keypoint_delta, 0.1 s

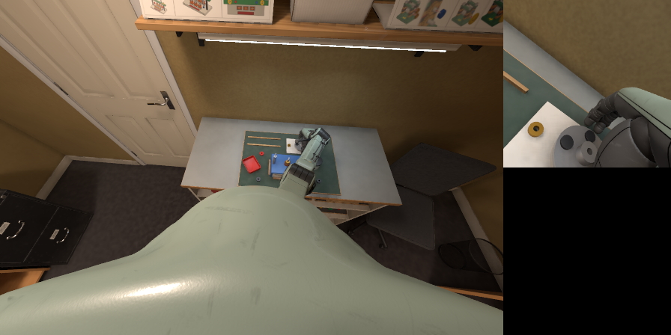R 321 867 637, 0 100 1, 9 -1 100, 99, tips 19 -3 149, 31 115 150, 8 115 150, -13 48 79. Camera 915, 0 88 47, 100 0 0

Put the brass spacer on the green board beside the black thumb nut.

R500474500501500510499500490t500505500i500492500m500493500r500500500
